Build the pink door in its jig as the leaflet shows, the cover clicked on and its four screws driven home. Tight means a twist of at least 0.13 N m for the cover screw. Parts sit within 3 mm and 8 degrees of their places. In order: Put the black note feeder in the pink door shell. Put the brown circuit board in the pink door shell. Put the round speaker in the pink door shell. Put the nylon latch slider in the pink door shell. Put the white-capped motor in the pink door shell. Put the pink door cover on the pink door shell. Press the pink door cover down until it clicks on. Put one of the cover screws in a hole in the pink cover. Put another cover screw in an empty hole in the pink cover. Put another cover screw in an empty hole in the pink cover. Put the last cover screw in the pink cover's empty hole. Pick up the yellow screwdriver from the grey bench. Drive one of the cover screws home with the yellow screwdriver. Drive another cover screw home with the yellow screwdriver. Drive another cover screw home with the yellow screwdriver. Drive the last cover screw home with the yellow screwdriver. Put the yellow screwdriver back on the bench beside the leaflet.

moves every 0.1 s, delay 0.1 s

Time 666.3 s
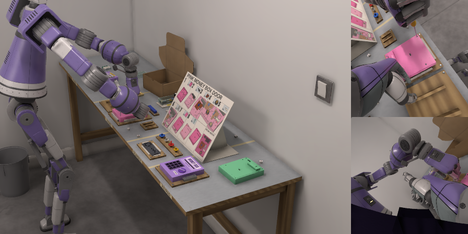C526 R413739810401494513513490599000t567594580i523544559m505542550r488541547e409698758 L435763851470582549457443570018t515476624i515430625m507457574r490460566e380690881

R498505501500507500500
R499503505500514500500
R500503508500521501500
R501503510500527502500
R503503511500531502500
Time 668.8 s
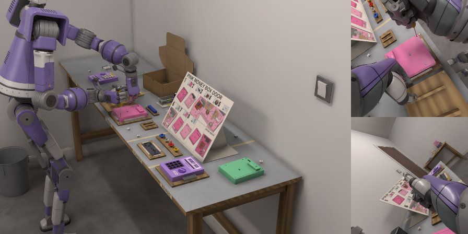C526 R444740817596496529528489405000t567594580i523544559m505542550r488541547e347730772 L435764851470582549457443570018t515476624i515430625m507457574r490460566e380690881

R493494508501472499500
R487497512501456500500
R482499514500445500500e539454417
R478500512500440499500e560441423
R476500508500440500500e571437446
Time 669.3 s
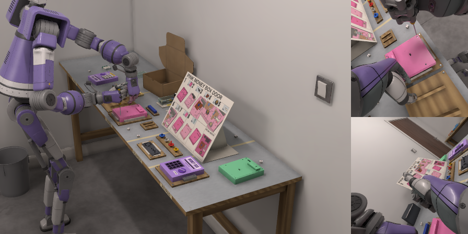C526 R436737824556494583582489444000t567594580i523544559m505542550r488541547e361712738 L435763851470582549457443570018t515476624i515430625m507457574r490460566e380690881

R476500502500440500500e573440468
R477501496499441500500
R479502490499443500500
R481500485499442500500
R483501481498440500500
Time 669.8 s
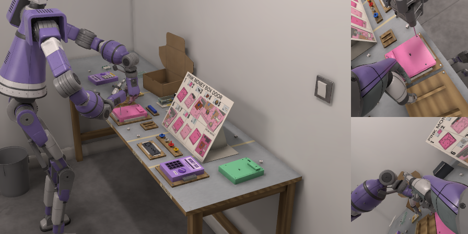C526 R422737825467493594594488533000t567594580i523544559m505542550r488541547e387693731 L435763851470582549457443570018t515476624i515430625m507457574r490460566e380690881

R486502480498441500500
R491501481498449500500
R496500485499460500500e530509544
R498501489500471500500
R500502493500481499500
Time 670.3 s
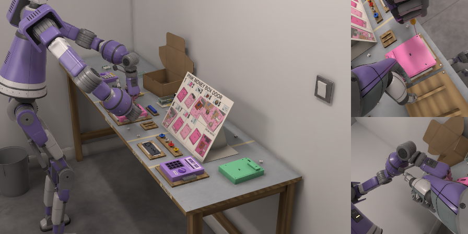C526 R413738812403494525526490596000t567594580i523544559m505542550r488541547e408697754 L435763851470582549457443570018t515476624i515430625m507457574r490460566e380690881

R500502497500490499500
R500501499
hold
hold
R500502501
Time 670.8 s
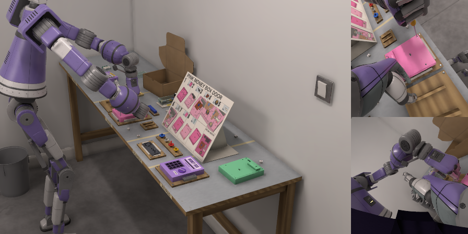C526 R413739810401494513513490599000t567594580i523544559m505542550r488541547e409698757 L435763851470582549457443570018t515476624i515430625m507457574r490460566e380690881

R500503500
R498505499
R497506499500501500500
R498505502500506500500
R499503505500514501500
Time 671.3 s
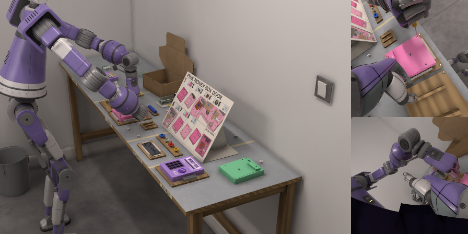C526 R412741810401495516516489598000t567594580i523544559m505542550r488541547e408699757 L435763851470582549457443570018t515476624i515430625m507457574r490460566e380690881

R500503508500521501500
R502503510500527502500
R503503512500532502500
R504503513500536502500
R507503513500538503500
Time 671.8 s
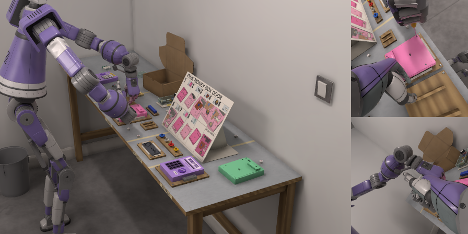C526 R414741818421496561561488579000t567594580i523544559m505542550r488541547e399695741 L435764851470582549457443570018t515476624i515430625m507457574r490460566e380690881

R509503512501539503500
R511503511501540503500
R512503510500539502500
R514503508500539502500e469512491
R515503506501539502500e465521498
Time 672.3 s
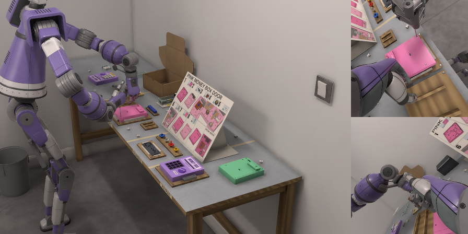C526 R423741825477495597597488522000t567594580i523544559m505542550r488541547e384696731 L435763851470582549457443570018t515476624i515430625m507457574r490460566e380690881

R516503504502540502500e458529504
R516504501502540502500
R516504499502541502500
R516504497501542502500
R516504494501541501500
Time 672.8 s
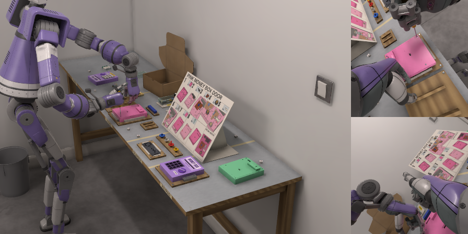C526 R433740826540495592591488460000t567594580i523544559m505542550r488541547e365709736 L435763851470582549457443570018t515476624i515430625m507457574r490460566e380690881

R516504492502542501500
R514503490502541501500e471533563
R512503489502540500500
R509503490502533500500e494519555
R506503491502525500500e506512537
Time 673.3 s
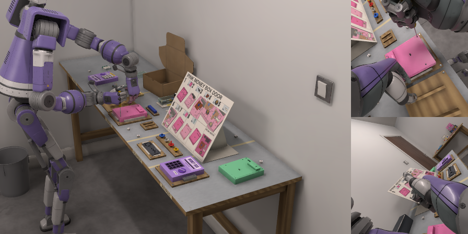C526 R443741818592495539539488409000t567594580i523544559m505542550r488541547e346729768 L435763851470582549457443570018t515476624i515430625m507457574r490460566e380690880

R503498493502515499500e508505517
R500493496502504499500e501501502
R497491503502487499500e496494479
R493494509501471499500
R487496512500456499500
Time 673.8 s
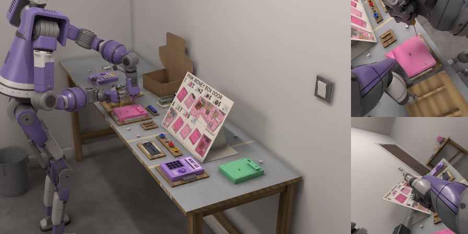C526 R443738819588494547546490412000t567594580i523544559m505542550r488541547e347727762 L435763851470582549457443570018t515476624i515430625m507457574r490460566e380690881

R482499514500446500500
R478500512500440500500e558441423
R476501508500440500500e572437445
R477501501500441500500e574440468
R477501495499441500500
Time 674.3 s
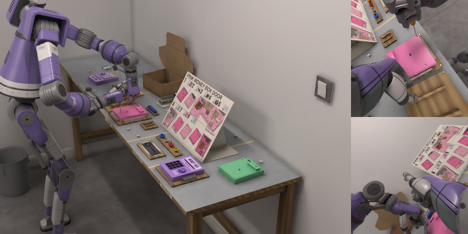C526 R429737826516493598598489484000t567594580i523544559m505542550r488541547e368706733 L435763851470582549457443570018t515476624i515430625m507457574r490460566e380690881

R479501489499443500500
R480500486499442500500
R483501482498442500500
R486501480498440500500
R491501481498449500500
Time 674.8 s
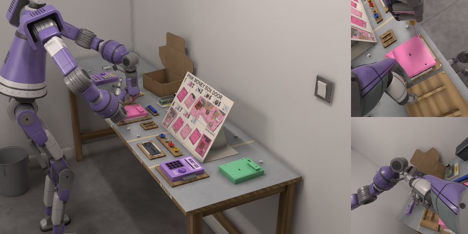C526 R415738817418494556557489582000t567594580i523544559m505542550r488541547e399694741 L435763851470582549457443570018t515476624i515430625m507457574r490460566e380690881

R496501484499460500500
R498501488499472500500e523506536
R499502493500481500500e516504528
R500502497500489499500e509504517
R500502499
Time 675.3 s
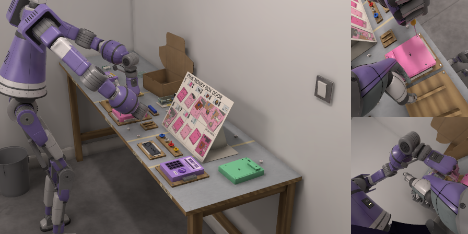C526 R413739810401494515515490598000t567594580i523544559m505542550r488541547e409697756 L435764851470582549457443570018t515476624i515430625m507457574r490460566e380690881

hold
hold
R500501501
R500503500
R499506499
R497507499500501500500
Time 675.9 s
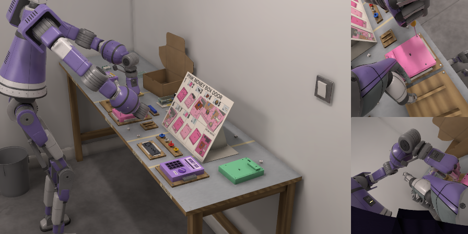C526 R413740810401494513513490599000t567594580i523544559m505542550r488541547e409699759 L435763851470582549457443570018t515476624i515430625m507457574r490460566e380690881

R498505502500507500500
R498503505500514501500
R500503507500521502500
R502503510500526502500
R503503512500531502500
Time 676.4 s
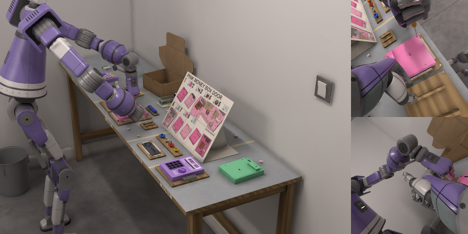C526 R413741812405495530531489595000t567594580i523544559m505542550r488541547e406698752 L435764851470582549457443570018t515476624i515430625m507457574r490460566e380690881

R504503513500536502500
R506503513500538503500
R509503512501539503500
R511503511501540502500
R512503509501539502500
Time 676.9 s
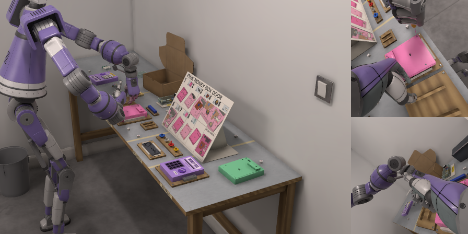C526 R417741821440495580580488559000t567594580i523544559m505542550r488541547e393694736 L435764851470582549457443570018t515476624i515430625m507457574r490460566e380690881

R514503508501539503500
R515503506501540503500e464520497
R516504504501540502500
R516504502501540502500
R516504499501540502500
